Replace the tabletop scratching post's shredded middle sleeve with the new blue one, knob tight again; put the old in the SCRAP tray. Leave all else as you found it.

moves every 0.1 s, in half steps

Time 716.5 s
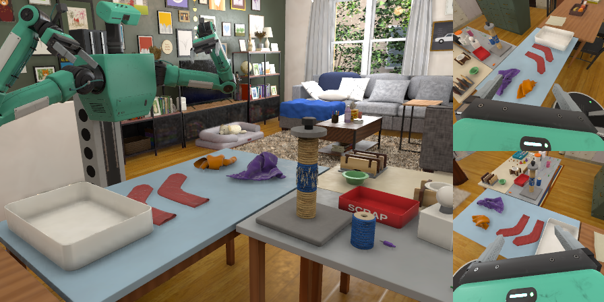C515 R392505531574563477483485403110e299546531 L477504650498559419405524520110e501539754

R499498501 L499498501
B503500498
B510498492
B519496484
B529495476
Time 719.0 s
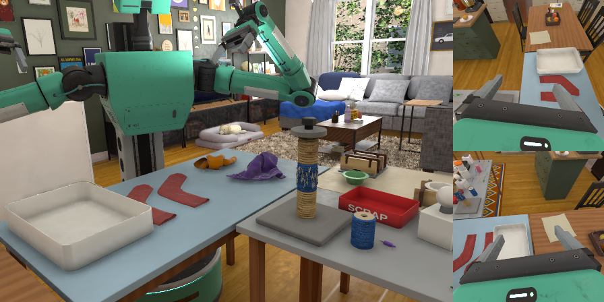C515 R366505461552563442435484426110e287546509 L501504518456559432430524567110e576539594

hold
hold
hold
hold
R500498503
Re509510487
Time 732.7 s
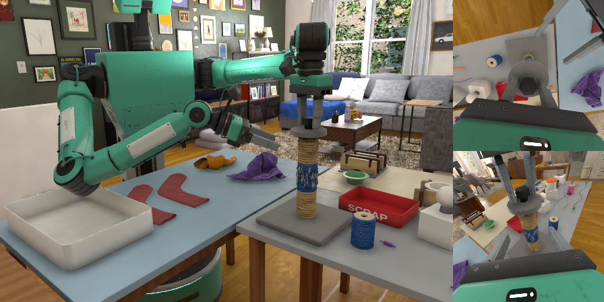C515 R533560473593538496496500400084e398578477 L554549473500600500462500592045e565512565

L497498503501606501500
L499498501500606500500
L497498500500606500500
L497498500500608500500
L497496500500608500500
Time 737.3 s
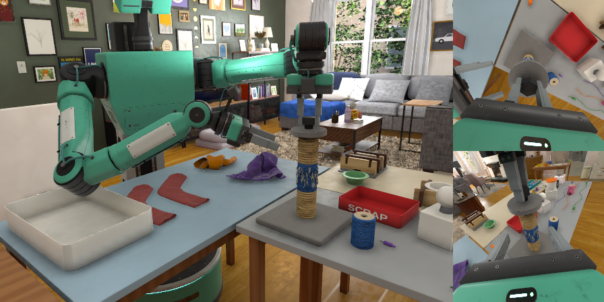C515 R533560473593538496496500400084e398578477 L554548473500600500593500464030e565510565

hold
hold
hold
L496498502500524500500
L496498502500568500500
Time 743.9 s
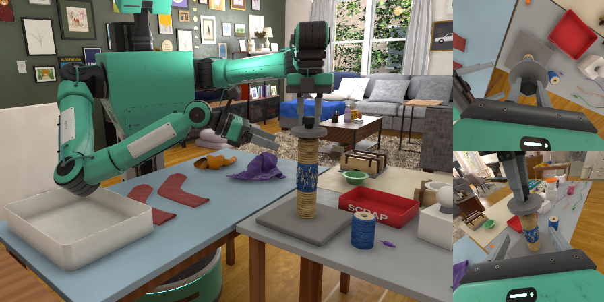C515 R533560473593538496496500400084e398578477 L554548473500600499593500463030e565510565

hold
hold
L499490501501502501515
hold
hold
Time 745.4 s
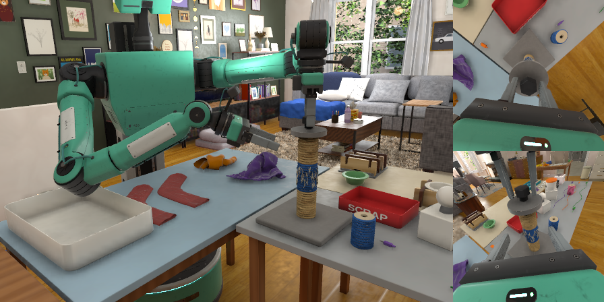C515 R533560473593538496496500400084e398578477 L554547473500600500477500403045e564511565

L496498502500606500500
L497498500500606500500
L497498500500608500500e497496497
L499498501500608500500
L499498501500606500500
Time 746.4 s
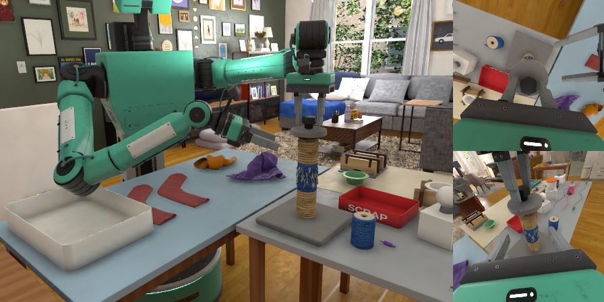C515 R533560473593538496496500400084e398578477 L554548473500600500422500562045e564511564

L497498500499606501500
L499500501500606500500
L499500501500608500500
L499498501500608500500
L499498501500606500500
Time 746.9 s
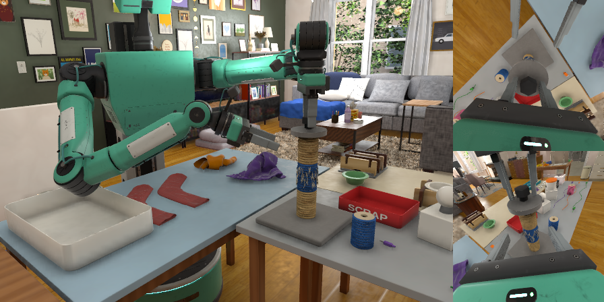C515 R533560473593538496496500400084e398578477 L554548473500600500511500599045e565512565

L496498502500606500500
L496498502500606500500
L499498501500600500500
L499498501500564500500
hold
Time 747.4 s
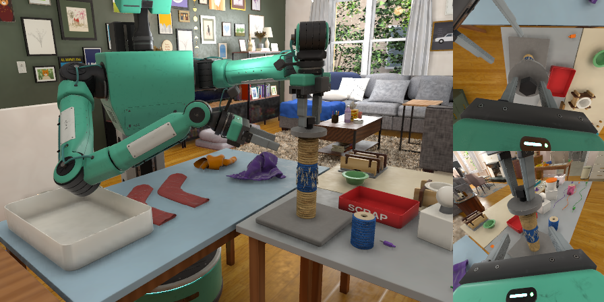C515 R533560473593538496496500400084e398578477 L554548473500600499577500563045e565512565

hold
L497498500501500499500
hold
L497498500500500500460
L497498503500500500460
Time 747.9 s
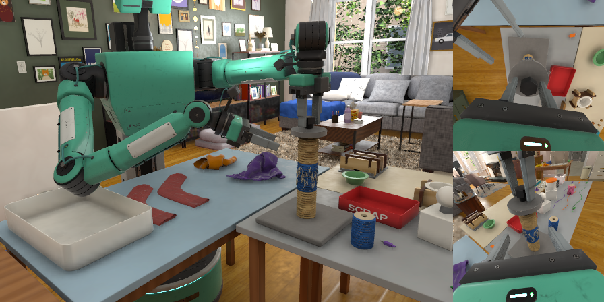C515 R533560473593538496496500400084e398578477 L554548473500600500578500563035e564512564

L497498503500500500460
L499498501500500500490
L499498501500494500490
L499496501500460500490
L499496501500424500500
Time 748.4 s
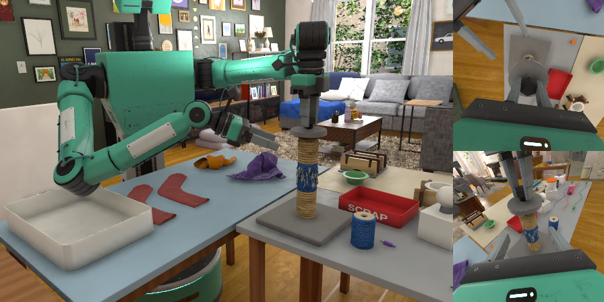C515 R533560473593538496496500400084e398578477 L554548473500600500563500577030e565512564

L499496501500408500500
L499496501500404500500
L497496500500404500500e495494493
Re500494494 L497494500499406499500
L497494500500406497500
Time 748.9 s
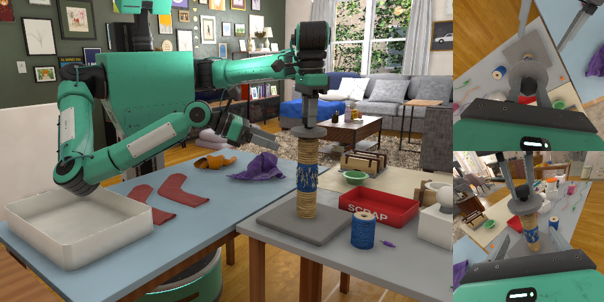C515 R533560473593538496496500400084e398578476 L554548473500600500480500598030e565511565

L499492501501406499500
L499492501500404497500
L499490501500410497500
L497490500501444499500
hold
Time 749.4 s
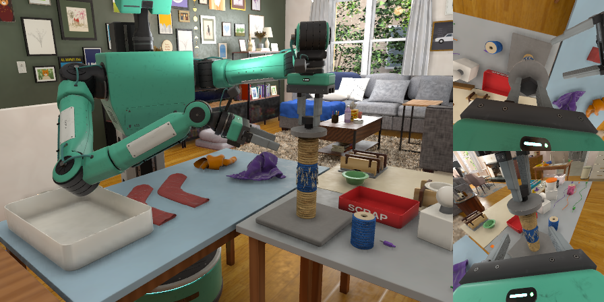C515 R533560473593538496496500400084e398577476 L554548473500600500422500562030e565511565

hold
hold
L497490500501462499500
L497490500500424497500
L499490501500408497500
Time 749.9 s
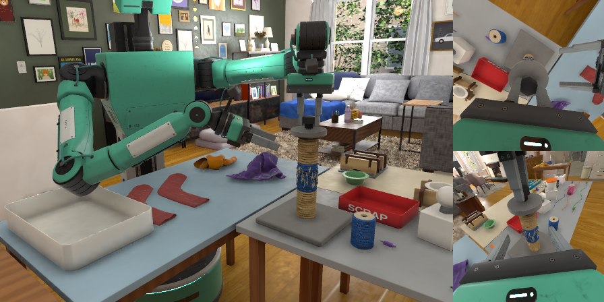C515 R533560473593538496496500400084e398577476 L554548473500600500405500530030e565511565

L499490501501406499500
L499490501501408499500
L499490499501408499500
L500490500501408499500
L499490501501406499500
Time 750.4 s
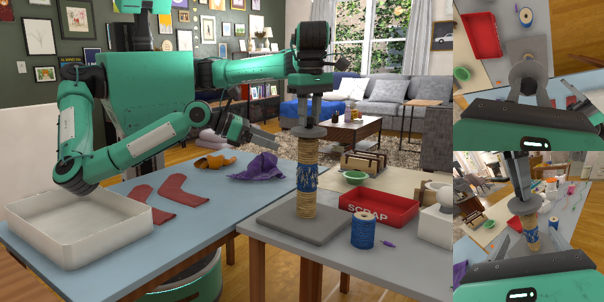C515 R533560473593538496496500400084e398577476 L554548473499600500416499446030e565511565

L499490501500406497500
L500490500501414499500
L500490500501446499500
hold
hold
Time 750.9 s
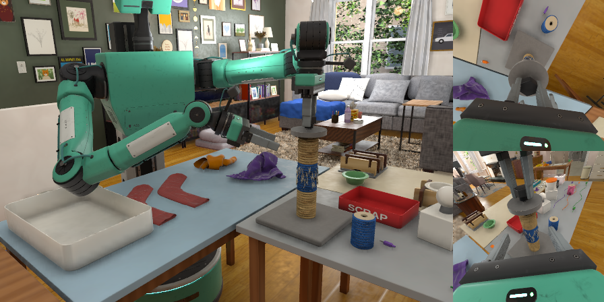C515 R533560473593538496496500400084e398577476 L554548473499600500452499412030e565511565

L500490500501500499500
L499490501501494499500
L499490501501462499500
L500490500501430499500
L500490500501414499500
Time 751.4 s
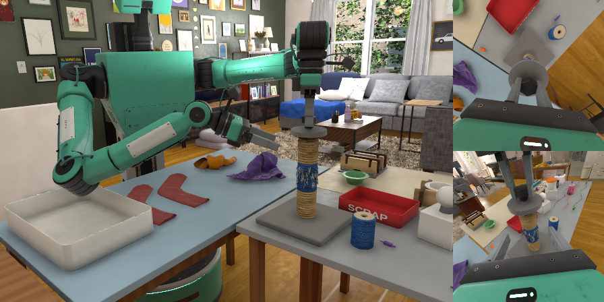C515 R533560473593538496496500400084e398577476 L554548473499600499486499401030e565511565

L499490501501408499500
L499490501503410497500e494490495
L499490501503410497500e492486491
L499490501501410499500
L499490501501410499500
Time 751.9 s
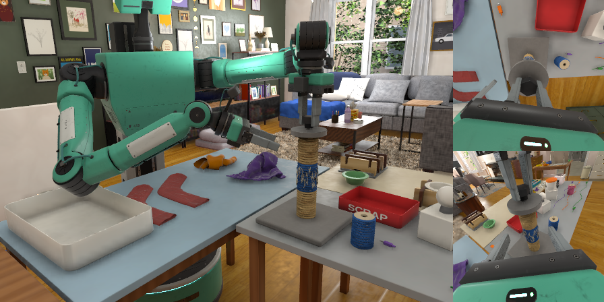C515 R533560473593538496496500400084e398578476 L554548473499600499565500424030e565510565

L500490503501410499500
L499490501501414499500
L499490501503446500500
hold
L499490501503498500500
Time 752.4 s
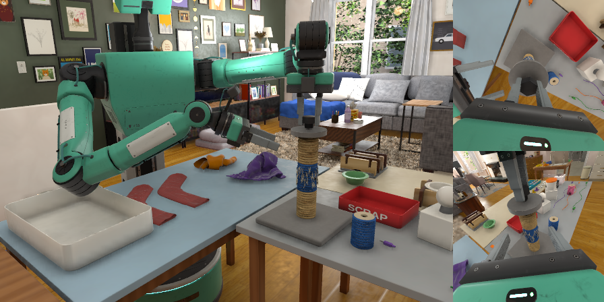C515 R533560473593538496496500400084e398578476 L554548473500600499593500464030e565510565

hold
L499490501503500500515
hold
hold
hold
L499500501500508500500
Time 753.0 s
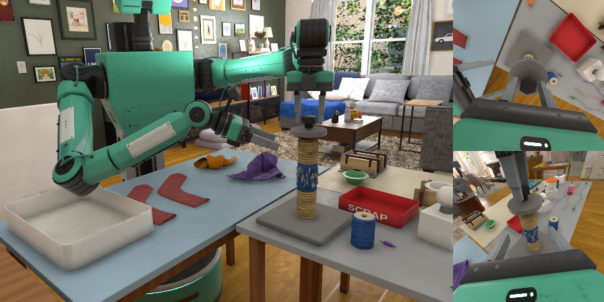C515 R533560473593538496496500400084e398578476 L554547473500600500593500464045e564509565

L497500503500546500500
L497498503500586500500
L499498501500604500500
L499498501500606500500
L497498500500608500500
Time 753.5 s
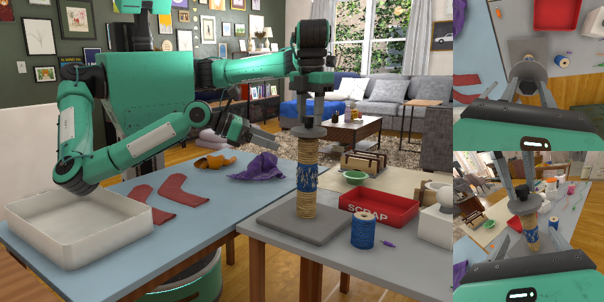C515 R533560473593538496496500400084e398578476 L554547473500600500545500411045e564510565

L497498500500606500500
L497498500500606500500
L499498501500606500500
L497498503500606500500
L497498503500606500500
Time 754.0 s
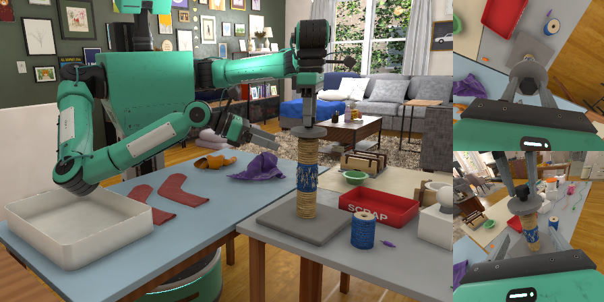C515 R533560473593538496496500400084e398578476 L554547473500600500449500414045e564511564

L497498500500608500500
L497498500500608500500
L499498501500608500500
L499498501501606501500
L499498501501606501500
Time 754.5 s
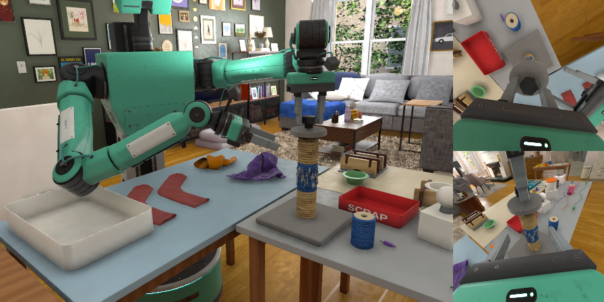C515 R533560473593538496496500400084e398578476 L554547473500600500400500497045e564511564

L497498500499608501500
L497498503499606501500
L497498503500606500500
L497498500500606500500
L497498500500608500500e497496495
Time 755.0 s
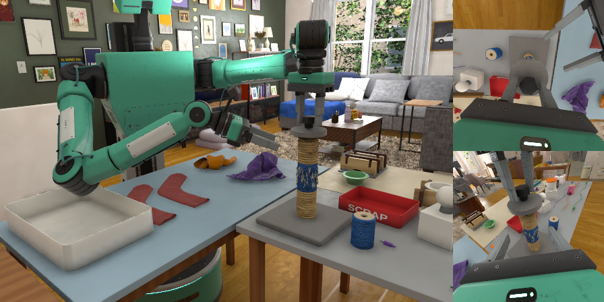C515 R533560473593538496496500400084e398578476 L554547473500600500443500582045e564512564

L499498501500608500500
L499498501500608500500
L497500500501608501500
L497498500501606501500
L496498502500608500500
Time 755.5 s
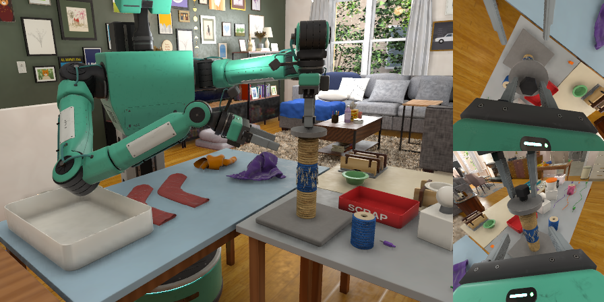C515 R533560473593538496496500400084e398577476 L554548473500600500540500592045e564512564

L497498503500600500500
L499498501500562500500
L499498501500522500500
hold
hold
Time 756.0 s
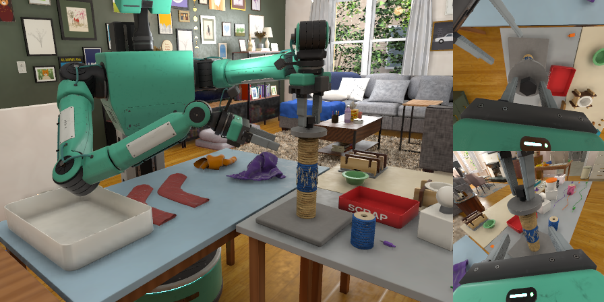C515 R533560473593538496496500400084e398577476 L554548473500600500578500562045e565512564

L497498500500498500460
L497498500500500500460
L497498500500500500460
L499498501500500500490
L499498501500494500490
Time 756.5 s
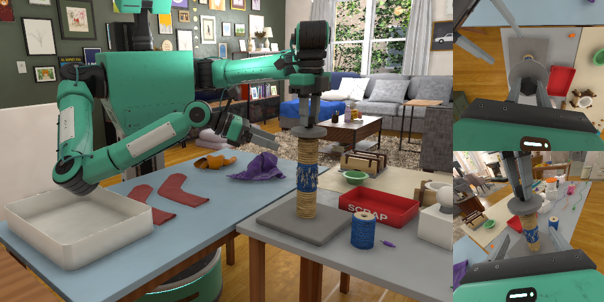C515 R533560473593538496496500400084e398577476 L554548473500600500578500563030e564512564

L499498501500460500490
L499498501499426499500
L499496501499410499500
L497496500500408500500
L497496500501406499500
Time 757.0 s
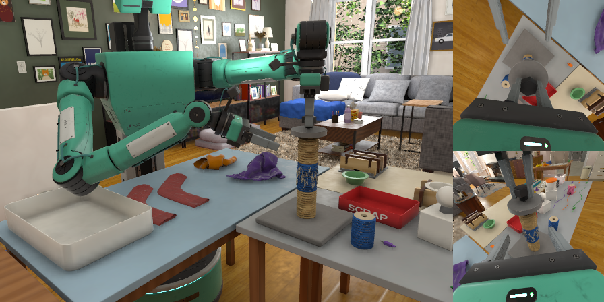C515 R533560473593538496496500400084e398577476 L554548473500600500517500599030e564512564

L497494500500408497500
L497494500500408497500
L499492501501406499500
L499492501501406499500
L497490500501414499500e494490492
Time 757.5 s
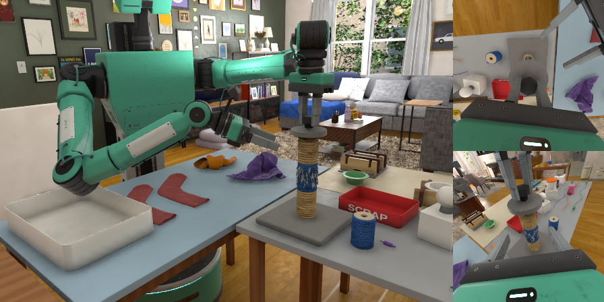C515 R533560473593538496496500400084e398577476 L554548473499600500436500577030e565512565

L497490500501446499500
hold
hold
L497490500501500499500
hold
L497490500501494499500
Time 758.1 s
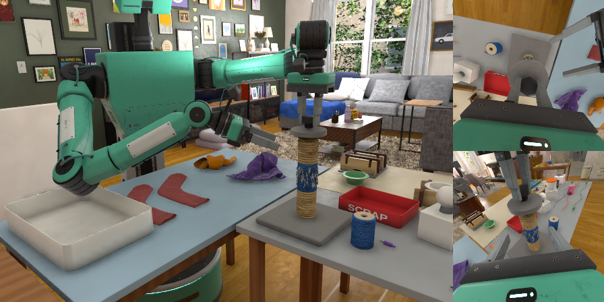C515 R533560473593538496496500400084e398577476 L554548473499600500424500565030e565511565

L497490500501462499500
L497490500501428499500
L497490500501412499500
L499490499501408499500
L499490499501406499500
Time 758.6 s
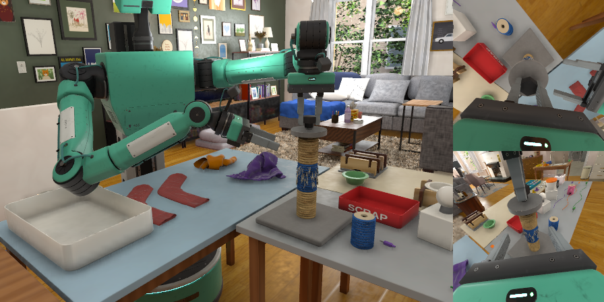C515 R533560474593538496496500400084e398577476 L554548473499600500400499500030e565511565

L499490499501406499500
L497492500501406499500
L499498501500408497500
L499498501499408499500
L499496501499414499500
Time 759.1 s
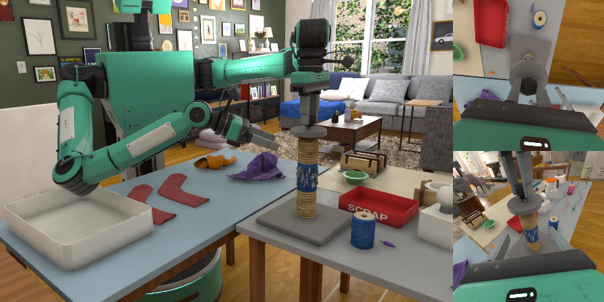C515 R533560473593538496496500400084e398577476 L554547473500600500435500424030e564511564

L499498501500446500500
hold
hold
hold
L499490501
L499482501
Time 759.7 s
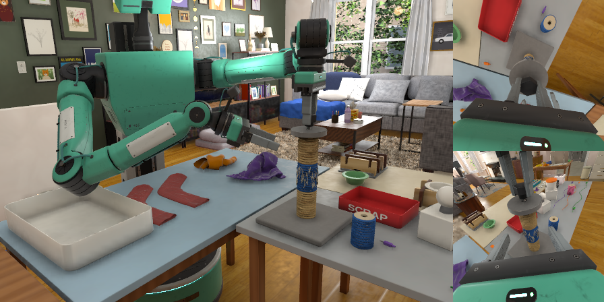C515 R533560473593538496496500400084e398577476 L554546473500600500448500414030e564510564

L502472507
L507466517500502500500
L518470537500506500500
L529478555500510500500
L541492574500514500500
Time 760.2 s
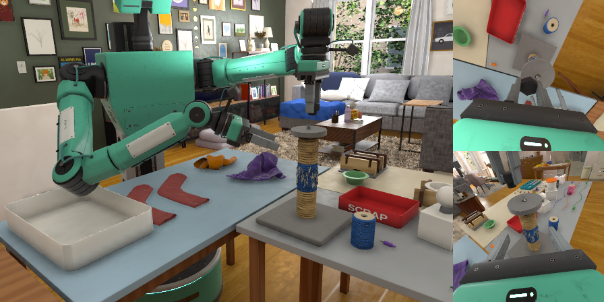C515 R533560473593538496496500400084e398577476 L558540480500600500445500417031e568508571

L546506587500516500490
L546524587500516500490e534514582
R500500500 L543538581500516500490
R508506500 L541550577501516501500
R521514500 L540558573501514501500
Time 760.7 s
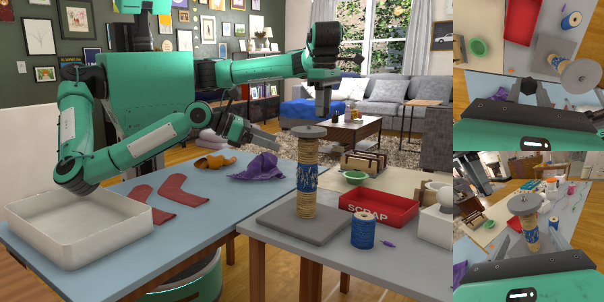C515 R534561473593538496496500400084e398578476 L571548502500600499433500426030e577513594

R543528500 L536566567501514499500
R558536498 L529572558500516500500
R562534499 L519582541500516500500
R559526499 L510590522500516500500
R552514498 L502596510500516500500
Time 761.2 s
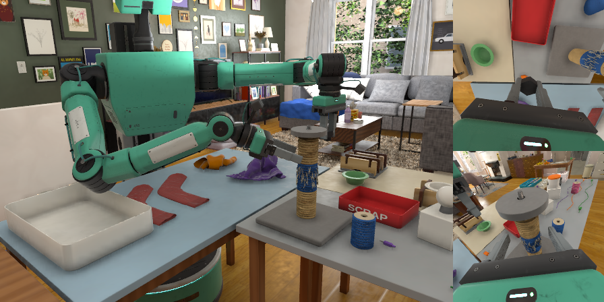C515 R549570473593538496496500400084e410577481 L579569515500600500423500436030e580522608

R547506499 L499602504500516500500
R540502501 L499602501500516500500e498530496
R535502499 L497600500500516500500
R527498500 L497594500499514499500
R516498501 L496586502499512499500
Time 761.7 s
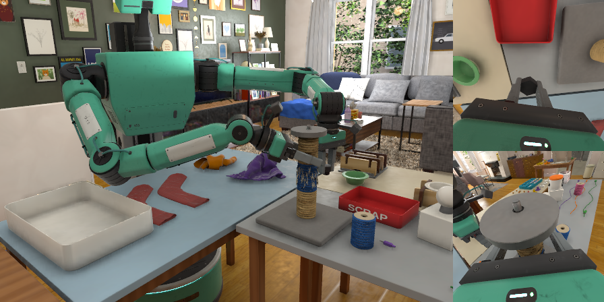C515 R561571472593538496496500400084e420573484 L579598516500600500414500449030e580531608

R506498500 L497560500500510500500
R501498501 L497536500500506500500
L499514501
hold
hold
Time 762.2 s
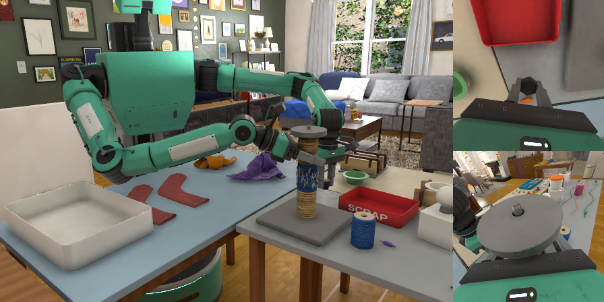C515 R562572472593538496496500400084e421573485 L579608516500600500412500453030e579535608

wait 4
L499496499
hold
hold
hold
R497496500500500500460
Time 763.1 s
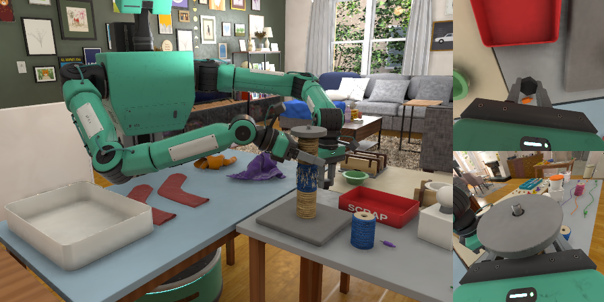C515 R562572472593538496496500400083e421573485 L579607515500600500412500453030e579535607

R497496500500500500460
R497498500500500500460
R499498501500500500460
R499498501500500500490
R499498501500500500490
R496496502500500500490 L499500501
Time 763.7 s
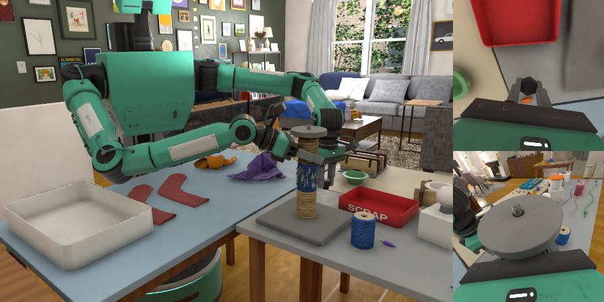C515 R562571472592538496496500400052e421573485 L579607515500600500412500453030e579535607

R496492502 L499504501
R499480501 L499510501
R499466501 L497518500
R496452502 L496522502
R496442502 L496522502
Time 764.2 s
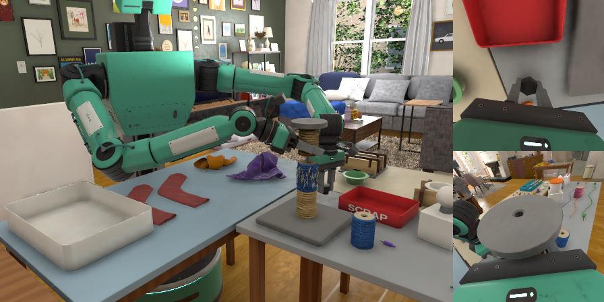C515 R562564472592538496496500400052e422570483 L579612516500600500412500453030e579537607

R496432502 L499518501
R497424500 L499512501
R497424500 L499506501
R496430502 L497504500
R496444502
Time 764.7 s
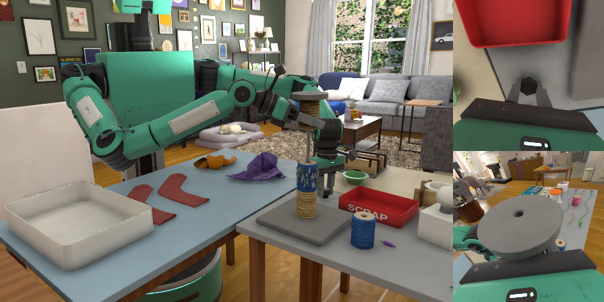C515 R562546472592538496496500400052e425562480 L579615515500600500412500453030e579538607

R497460500
R497478500 L499502501500502500500
hold
R497496500
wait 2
L499502501500500500540
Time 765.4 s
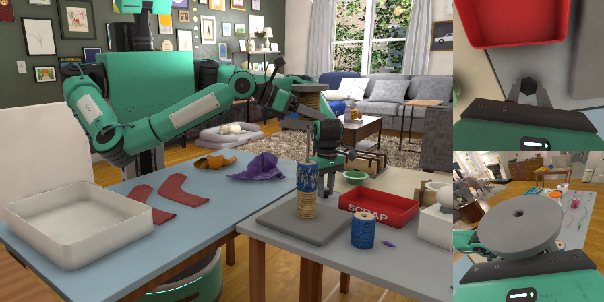C515 R562543472593538496496500400052e426559479 L579615515500600500411500453030e579538606

L499502501500500500540
L497502500500500500540
L497496500500500500525
hold
hold
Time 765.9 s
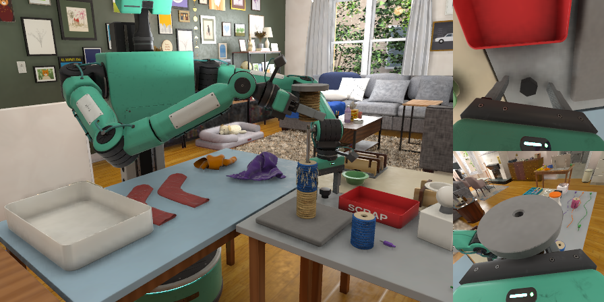C515 R562543472592538496496500400052e426559479 L579616515500600500411500454083e578538606

R493496496 L499490501
R485496490499502499500 L499478501499500499500
R472494478499504499500 L496460499494502498500
R458492463500508500500 L494440495490504494500
R448492451500510500500 L489430488484506491500
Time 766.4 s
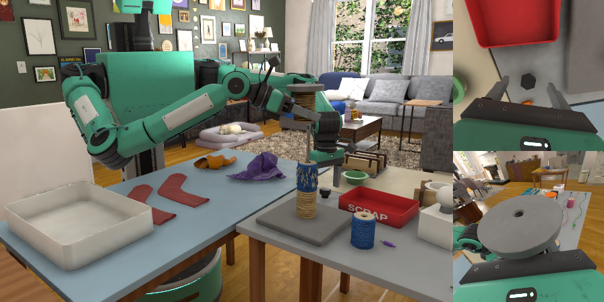C515 R557542467592538493492500400052e421560477 L579608515502600496411500455083e579535609

R440492444500512500500 L479428479475510489500e504476525
R438492440500512500500 L464436468471512488500e503482521
R437492438500512500500 L452444460469512486500e502486513
R438494440500512500500 L445448456468512488500
R438494440500512500500 L442448454468512488500
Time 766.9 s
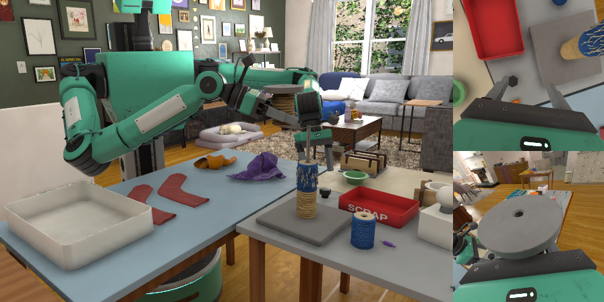C515 R541541451591538483481500402052e408562471 L569592506512594469407500464083e580531614

R440490444500512500500 L442448454468512488500
R443492447500512500500 L441448452467512489500
R455494457500508500500 L444450455468512491500
R469496472500506500500 L448454459470510492500
R481496486 L459462468476508494500
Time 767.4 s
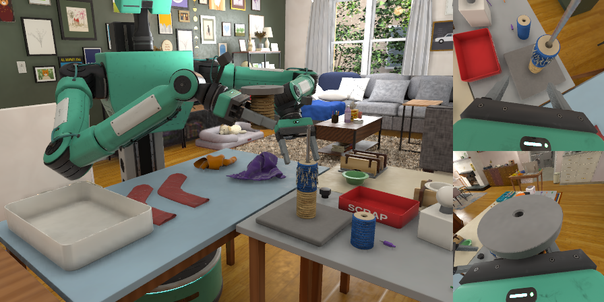C515 R528540438589538475473500404052e398563468 L555578494516580442403500474083e580532613

L470474479484506497500
L481484488491504498500
L491492495496502499500
hold
L499496501
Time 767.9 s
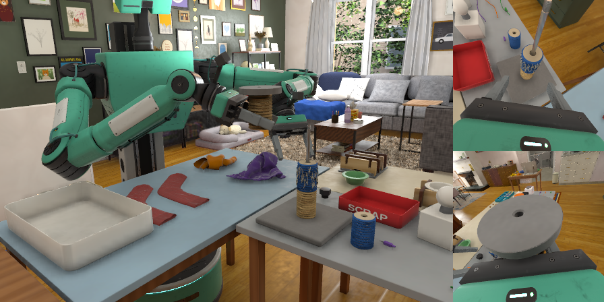C515 R527540438589538474472500404052e397563468 L550575491515575435403500478083e580532612

hold
hold
L497498500
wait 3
L501502490
L503508476e499500475
L509516457
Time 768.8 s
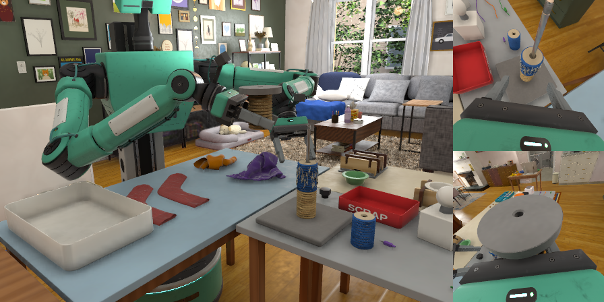C515 R527540438589538474472500404052e397563468 L551576487515575435403500478083e580532609

L511520443
R497496500 L512522441
L511516446499500499500
L509510454
L507506466
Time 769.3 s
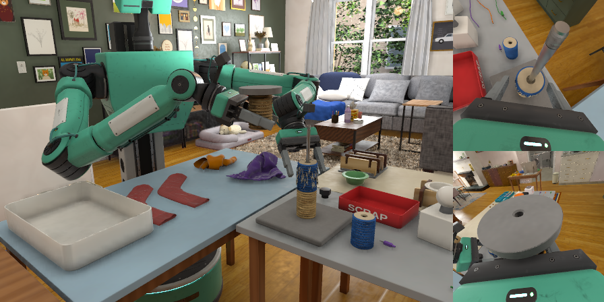C515 R527540437589538474472500404052e397563468 L555581472515574435403500478083e577536597

L503502479
L501500490
L498498496
L497498497
hold
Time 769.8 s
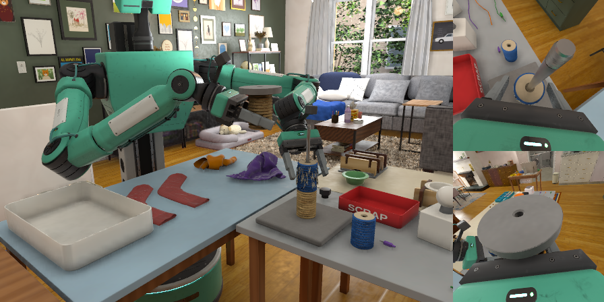C515 R527540438589538474472500404052e397563468 L555582469515574435403500478083e576536594

hold
hold
L499498501500500500460
L499498501500500500460
L499496501500500500460
L499496501500500500460
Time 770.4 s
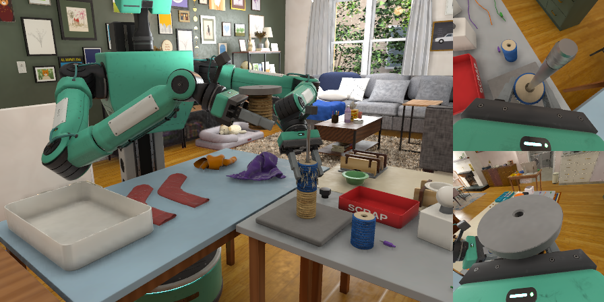C515 R527540437589538474472500404052e397563468 L555582469515574435403500478053e576537594

L497496500500500500490
L497496500500500500490
L497492500500500500490
L499488501e501490499
L499472501
L497452500
